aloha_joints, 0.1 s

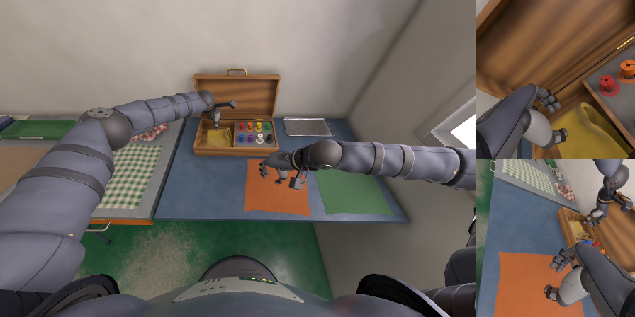R joints 83 58 -101 128 59 -45 30, 426 -120 103, 0 0 -100, 63 78 0, 32, tips 15 23 124, 24 70 126, 6 70 125, -10 40 66, -21 39 59. L joints 85 15 -105 53 66 -48 53, 745 102 83, 0 0 -100, -100 1 0, 38, tips 15 -20 124, 24 -73 125, 6 -73 125, -10 -41 66, -22 -39 59. Torso joints 688. Base. Head 0 52. Camera 126 0 593, 62 0 -78, 0 -100 0
[1.492, 0.255, -1.829, 0.930, 1.155, -0.832, 0.920, 0.39, 0.015, -0.020, 0.124, 0.024, -0.073, 0.125, 0.006, -0.073, 0.125, -0.010, -0.041, 0.066, -0.022, -0.039, 0.059, 1.451, 1.009, -1.766, 2.239, 1.024, -0.791, 0.521, 0.33, 0.015, 0.023, 0.124, 0.024, 0.070, 0.126, 0.006, 0.070, 0.125, -0.010, 0.040, 0.066, -0.021, 0.039, 0.059, 0.688, 0.000, 0.000, 0.000, -0.001, 0.901]

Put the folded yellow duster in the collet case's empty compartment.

[1.518, 0.296, -1.827, 1.011, 1.142, -0.862, 0.950, 0.39, 0.015, -0.021, 0.124, 0.024, -0.073, 0.125, 0.006, -0.074, 0.125, -0.010, -0.041, 0.066, -0.021, -0.040, 0.059, 1.451, 1.009, -1.766, 2.238, 1.024, -0.791, 0.521, 0.33, 0.015, 0.023, 0.124, 0.025, 0.069, 0.126, 0.006, 0.070, 0.125, -0.010, 0.040, 0.066, -0.021, 0.039, 0.059, 0.688, 0.000, 0.000, 0.000, -0.001, 0.901]
